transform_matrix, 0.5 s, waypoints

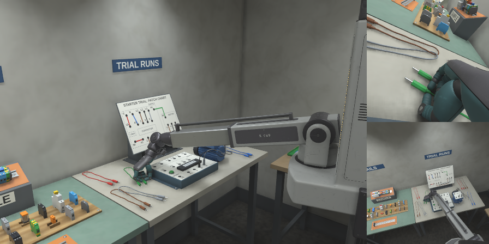R 824 74 -5, -14 10 -98, 58 81 0, 0, tips 18 36 103, 19 60 104, 6 36 87, -9 32 78, -18 32 71. Base. Camera 69 1204 667, 41 -88 -26, -91 -42 -1
matrix: -0.801 0.581 -0.143 0.824 0.571 0.814 0.105 0.074 0.177 0.002 -0.984 -0.005; gripper: 0.000; thumb: 0.018 0.036 0.103; index: 0.019 0.060 0.104; middle: 0.006 0.036 0.087; ring: -0.009 0.032 0.078; little: -0.018 0.032 0.071
base: 0.000 0.000 0.000

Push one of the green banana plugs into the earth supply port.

matrix: -0.801 0.581 -0.144 0.824 0.571 0.814 0.105 0.074 0.178 0.002 -0.984 -0.008; thumb: 0.017 0.041 0.104; index: 0.019 0.053 0.102
